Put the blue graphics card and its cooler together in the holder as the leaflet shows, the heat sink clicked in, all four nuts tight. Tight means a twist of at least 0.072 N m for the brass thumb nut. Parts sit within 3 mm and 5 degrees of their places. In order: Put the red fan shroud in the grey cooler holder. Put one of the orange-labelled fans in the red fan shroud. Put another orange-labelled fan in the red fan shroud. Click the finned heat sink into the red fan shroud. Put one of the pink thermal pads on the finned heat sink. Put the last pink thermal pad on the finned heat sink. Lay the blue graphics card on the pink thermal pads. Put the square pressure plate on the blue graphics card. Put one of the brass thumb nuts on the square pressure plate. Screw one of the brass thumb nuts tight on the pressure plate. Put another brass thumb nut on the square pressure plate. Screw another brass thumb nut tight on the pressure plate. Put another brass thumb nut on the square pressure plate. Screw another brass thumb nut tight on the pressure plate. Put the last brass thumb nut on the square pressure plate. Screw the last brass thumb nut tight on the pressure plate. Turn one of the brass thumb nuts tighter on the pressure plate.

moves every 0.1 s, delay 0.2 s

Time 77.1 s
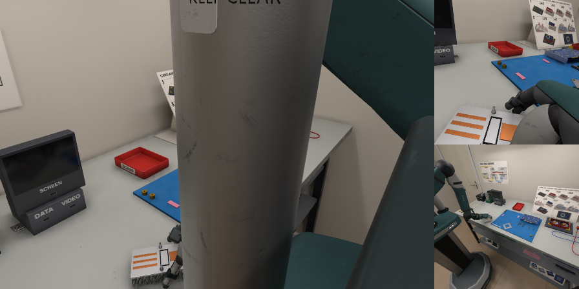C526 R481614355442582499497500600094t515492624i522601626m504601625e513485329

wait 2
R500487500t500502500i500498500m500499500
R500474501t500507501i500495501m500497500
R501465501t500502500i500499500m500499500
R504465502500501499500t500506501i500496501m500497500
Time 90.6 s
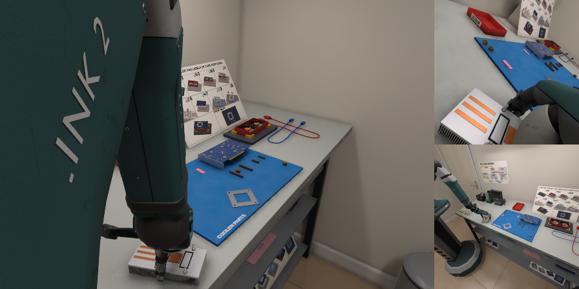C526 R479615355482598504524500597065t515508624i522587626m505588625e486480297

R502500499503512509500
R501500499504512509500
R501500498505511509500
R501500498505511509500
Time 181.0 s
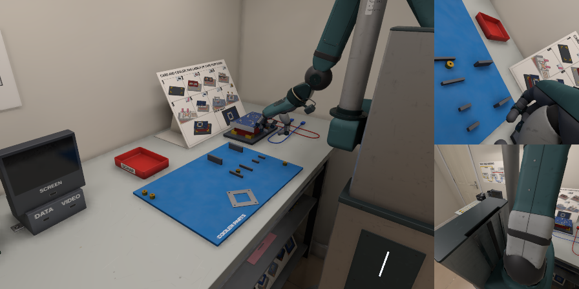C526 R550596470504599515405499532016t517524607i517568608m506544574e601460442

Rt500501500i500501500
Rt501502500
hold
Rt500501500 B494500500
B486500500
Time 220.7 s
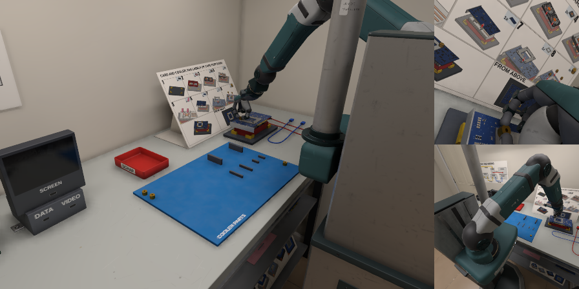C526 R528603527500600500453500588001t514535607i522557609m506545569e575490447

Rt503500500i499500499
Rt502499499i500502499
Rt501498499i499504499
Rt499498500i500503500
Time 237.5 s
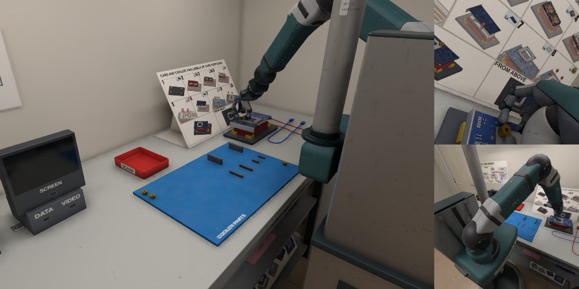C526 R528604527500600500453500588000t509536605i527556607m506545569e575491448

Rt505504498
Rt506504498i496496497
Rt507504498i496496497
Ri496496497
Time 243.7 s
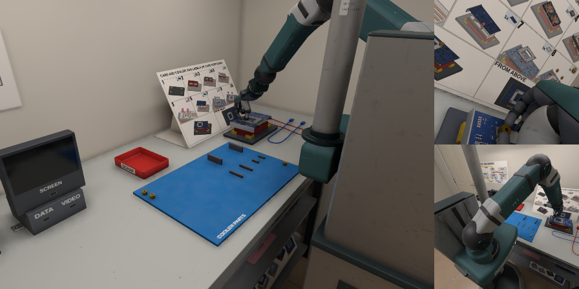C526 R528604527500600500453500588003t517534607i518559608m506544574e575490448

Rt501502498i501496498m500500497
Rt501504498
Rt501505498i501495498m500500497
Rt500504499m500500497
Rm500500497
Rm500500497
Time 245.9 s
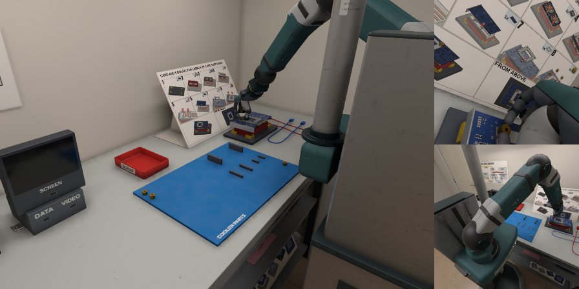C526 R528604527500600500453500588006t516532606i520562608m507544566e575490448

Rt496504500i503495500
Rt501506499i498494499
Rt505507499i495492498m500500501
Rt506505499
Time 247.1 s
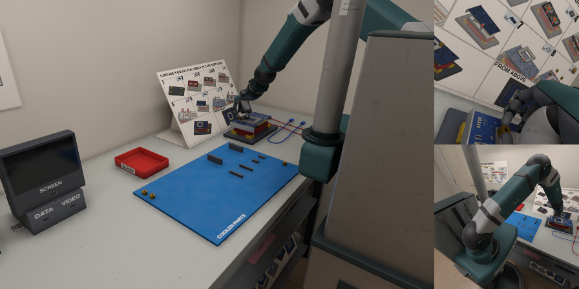C526 R528603527500600500453500588001t514535606i522557609m507544570e575490447

Rt503499500i499500499
Rt502498500i499503500
Rt502497500i499505500
Rt499498500i501503500
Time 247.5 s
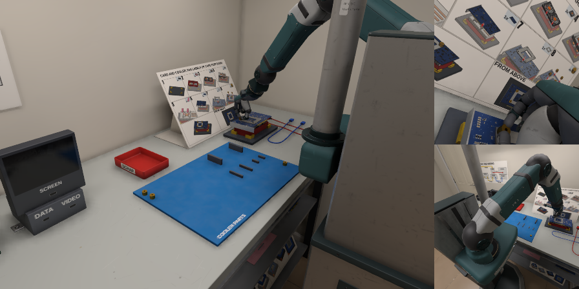C526 R528604527500600500453500588002t518534606i518559608m507544570e575490447

Rt494499500i505501500
Rt490501500i509498500
Rt490502500i510496499
Rt494503500i506496499
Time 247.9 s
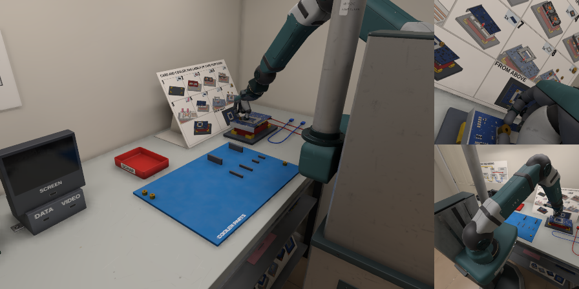C526 R528604527500600500453500588006t515532606i521562609m507544570e575491448

Rt499505500i500494499
Rt504507499i496493498
Rt505507498i495493498
Rt505504499
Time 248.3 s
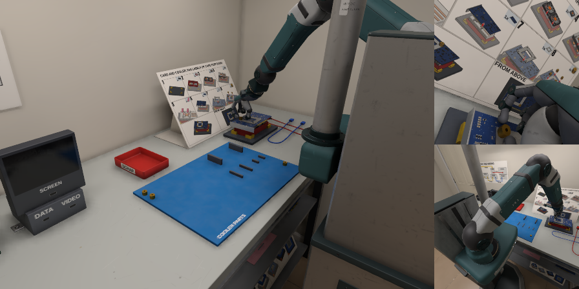C526 R528604527500600500453500588000t508536606i528556608m507544570e575491448

Rt505504498
Rt506504498i497496498
Ri496496497
Rt506504497i495496497
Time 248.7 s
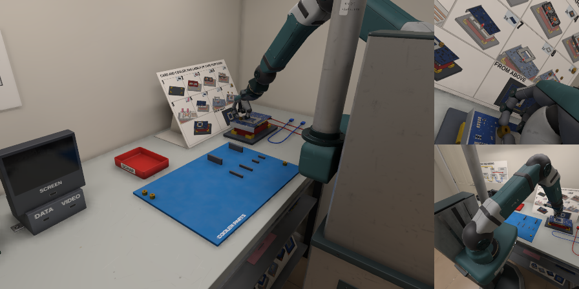C526 R528603527500600500453500588000t510536607i526555608m507544570e575490447

Rt507504497i496496497
Ri497495497
Rt506505497
hold
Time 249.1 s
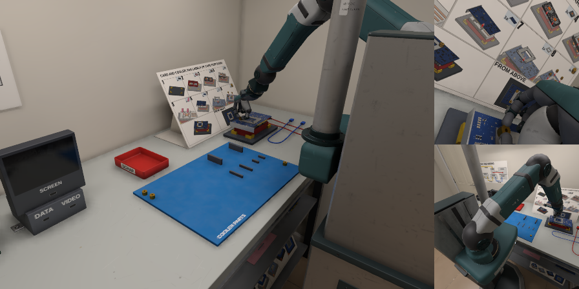C526 R528603527500600500453500588001t515535606i520558609m507544570e575490447

Rt502499500i499502500
Rt502498500i499505500
Rt500497500
Rt496498500i503503500
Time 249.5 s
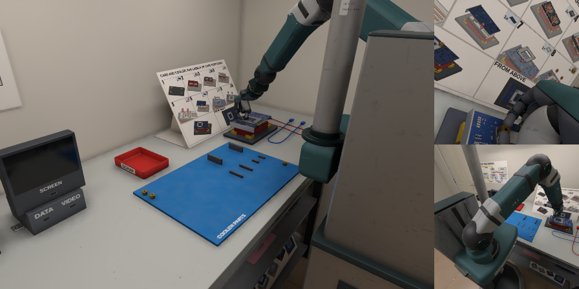C526 R528604527500600500453500588003t518534606i518559609m507544570e575490448

Rt492500500i508499500
Rt490502500i510497499
Rt492503500i507495499
Rt497504500i502495499
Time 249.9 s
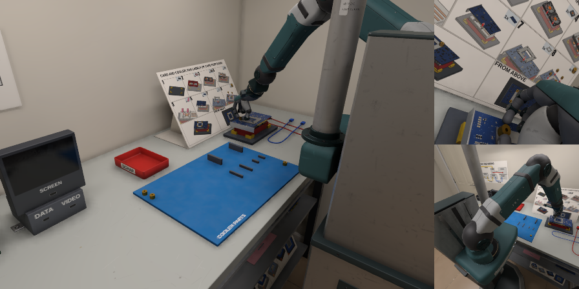C526 R528604527500600500453500588006t513532606i524562609m507544570e575491448

Rt502506499i497493499
Rt505507498i495492498
Ri496494498
Rt505504499i497496498
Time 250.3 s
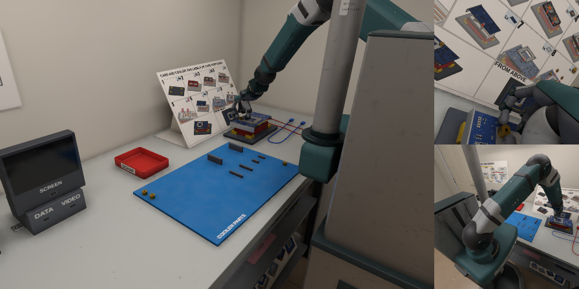C526 R528604527500600500453500588000t509537606i526555608m507544570e575491448

Rt505504498
Rt506504498i497496497
Rt506504497i496496497
Rt507504497i496496497
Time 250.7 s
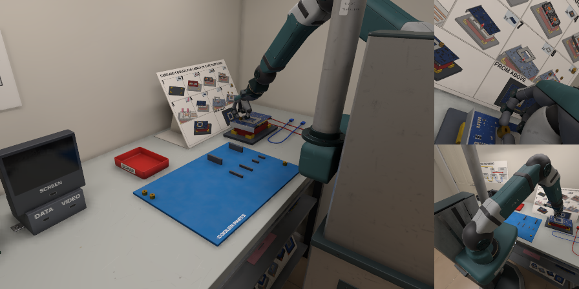C526 R528603527500600500453500588000t511536607i525556609m507544570e575490447

Rt507504497i496496497
hold
Rt505505498
Rt502499500i499500500
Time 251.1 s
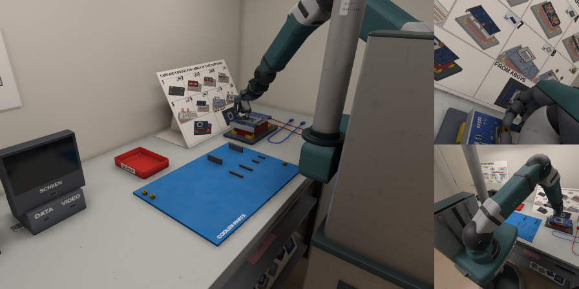C526 R528604527500600500453500588001t516535606i520558609m507544570e575490447

Rt502498500i499504500
Rt501497500i499505500
Rt498498499i501503499
Rt494500500i506501500
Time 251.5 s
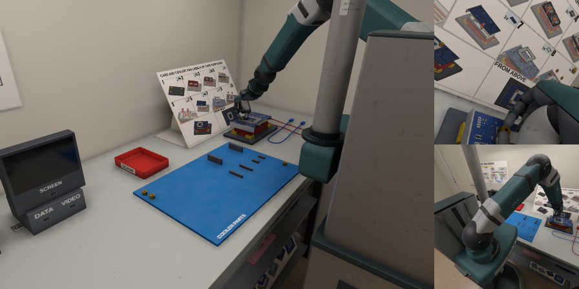C526 R528604527500600500453500588004t519533606i518560609m507544570e575490447

Rt490501500i509498500
Rt490502501i509496500
Rt495503500i505495499
Rt500505499i499494498
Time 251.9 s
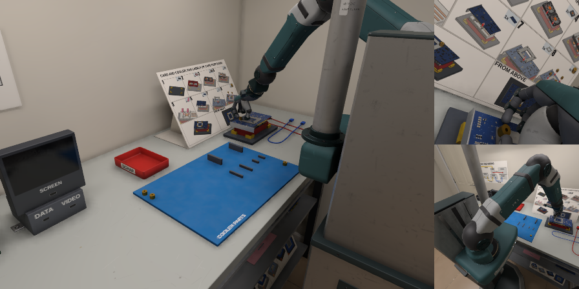C526 R528604527500600500453500588005t511533606i525561609m507544570e575491448

Rt505507498i496492498
Rt505506499i495494498
Rt505504499
hold
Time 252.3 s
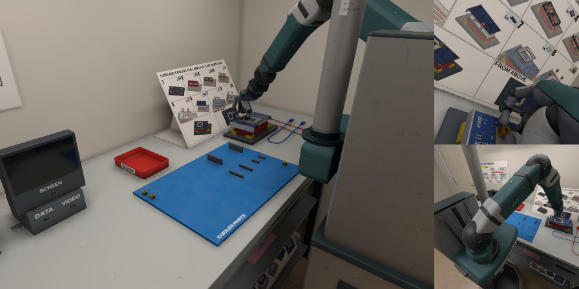C526 R528604527500600500453500588000t509537606i526555607m507544570e575491448

Rt505504498i497496498
Rt506504498
Rt506504497i496496497
Rt506504497i496496497
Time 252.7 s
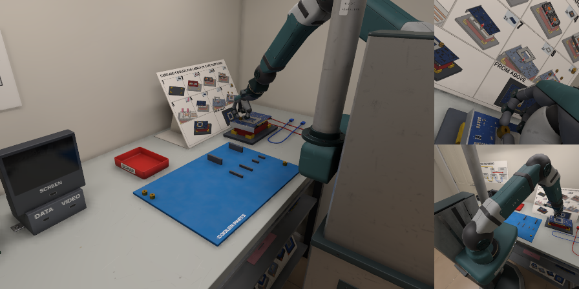C526 R528603527500600500453500588000t512536607i524556609m507544570e575490447

Rt506505497
Rt505505498
Rt503499500i499500500
Ri499502500
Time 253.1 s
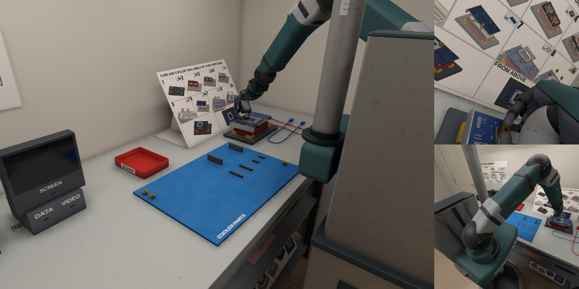C526 R528603527500600500453500588001t516535606i519558609m507544570e575490447

Rt502497500i499505500
Rt500498500i500504500
Rt496499500i504502500
Rt491501500i508499500
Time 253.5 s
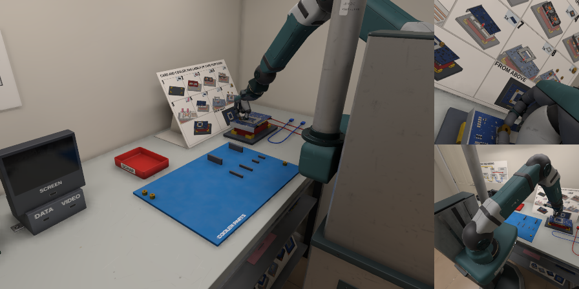C526 R528604527500600500453500588005t519533606i518561609m507544570e575490447

Rt489502500i509496499
Rt492503500i506495499
Rt498504500i501494499
Rt503506499i497493499
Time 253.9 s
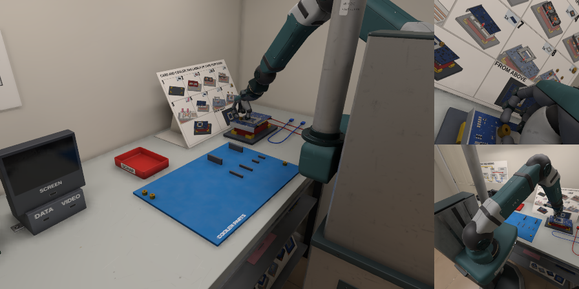C526 R528604527500600500453500588004t509533606i527560608m507544570e575491448

Rt506507498i496493498
hold
Rt505504499i497496498
Rt505503498i496496497
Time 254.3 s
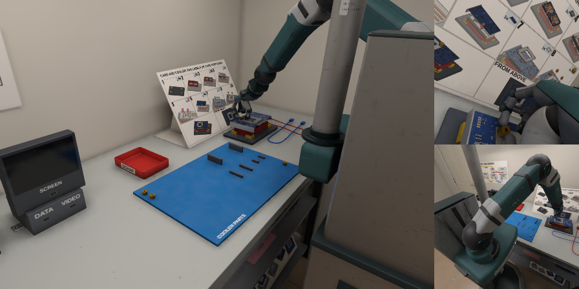C526 R528604527500600500453500588000t509537606i526555608m507544570e575490448

Rt506503498
Rt507504497i496496497
Rt507504497
Rt506505497i496495497
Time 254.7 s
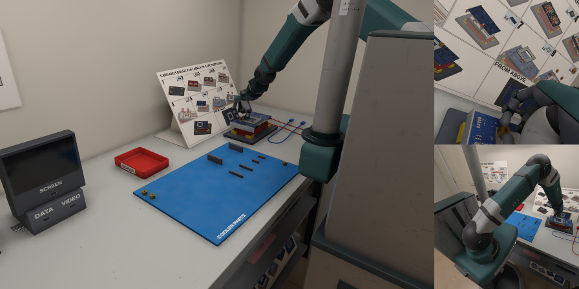C526 R528604527500600500453500588000t512535607i523557609m507544570e575490447

Rt505505497
Rt505505498i499495497
Rt503499500i500501500
Rt502498500i499504500
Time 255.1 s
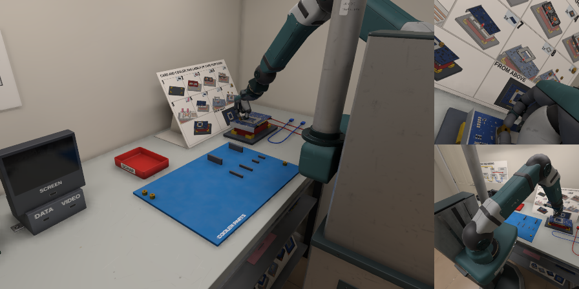C526 R528604527500600500453500588001t517535606i518558609m507544570e575490447

Rt501497500i499505500
Rt497498499i502503499
Rt493500500i507500499
Rt490502500i510497499
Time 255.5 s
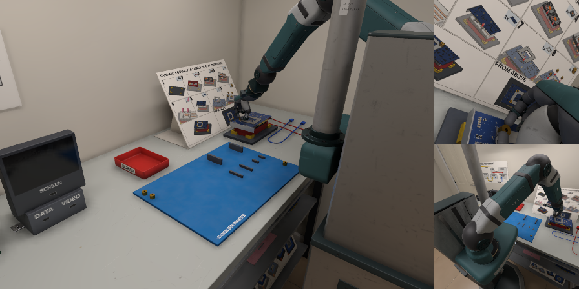C526 R528604527500600500453500588006t519532606i518562609m507544570e575490448

Rt490502500i508496500
Rt495503500i503495500
Rt501506499i498494499
Rt505508499i496492498
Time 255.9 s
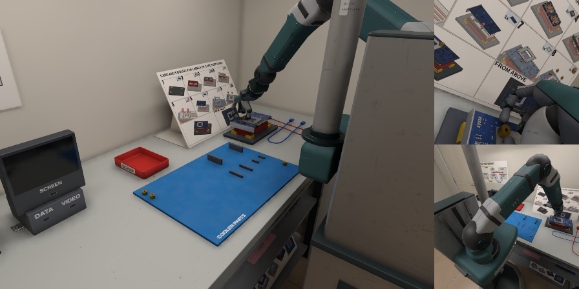C526 R528604527500600500453500588003t508534606i528559608m507544570e575491448

Rt506506499i496494498
hold
Rt505504498
Rt506504498i497496497
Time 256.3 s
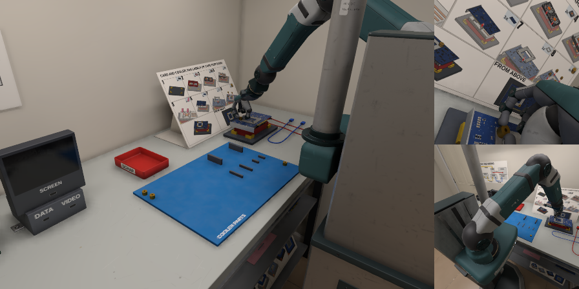C526 R528603527500600500453500588000t510537606i526555608m507544570e575490447

Ri496496497
Rt507504497i495496497
Rt507504497
Ri497495497
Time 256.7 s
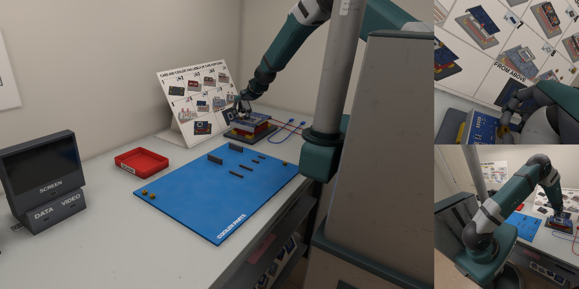C526 R528603527500600500453500588000t512536607i523557609m507544570e575490447

Rt505505497
Rt503499500i499500499
Ri499503500
Rt502497500i499505500
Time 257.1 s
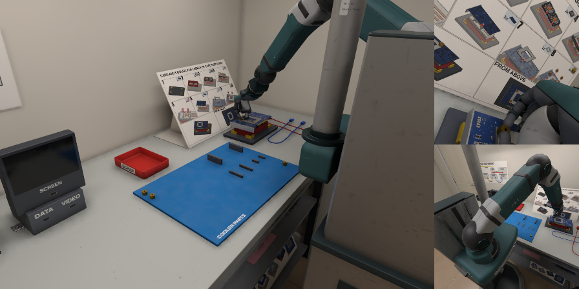C526 R528603527500600500453500588001t517535606i518558609m507544570e575490447

Rt499498500i501504500
Rt495499500i505501500
Rt491501500i509498500
Rt489502500i509496499
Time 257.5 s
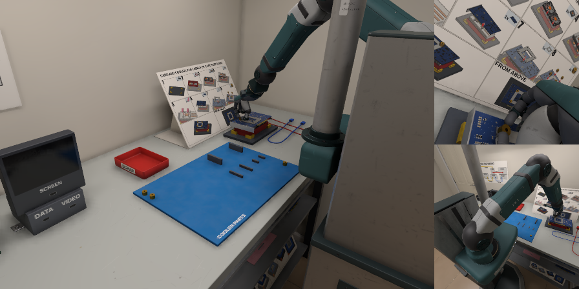C526 R528604527500600500453500588006t518532606i519563609m507544570e575491448

Rt493503500i505495499
Rt499505500i500494499
Rt504507498i496493498
Rt506507498i496493498
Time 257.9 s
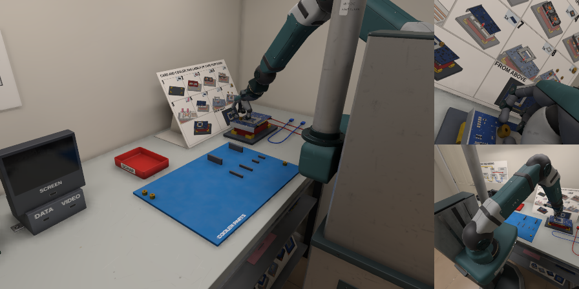C526 R528604527500600500453500588002t507534606i528558608m507544570e575491448

Rt505504499
Ri497496498
Rt505504498
Rt506503497i496496497
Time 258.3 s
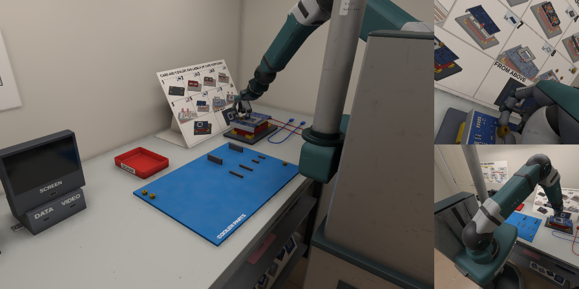C526 R528603527500600500453500588000t510537607i526555608m507544570e575490448

Rt507504497i496496497
Rt507504497i496496497
Rt506505497i496496497
Rt506505497
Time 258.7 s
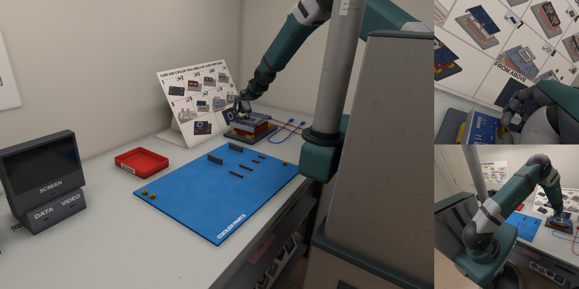C526 R528604527500600500453500588000t514535606i522557609m507544570e575490447

hold
Rt503499500i500501500
Rt502497500i500504500
Rt500497500i500504500
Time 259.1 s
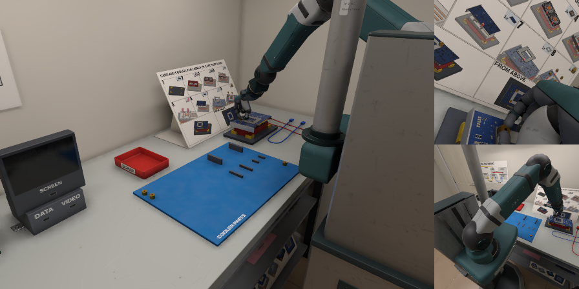C526 R528604527500600500453500588002t518535606i518558608m507544570e575490447

Rt496498500i503503500
Rt492500500i507500500
Rt489502500i509497499
Rt492503500i507496499
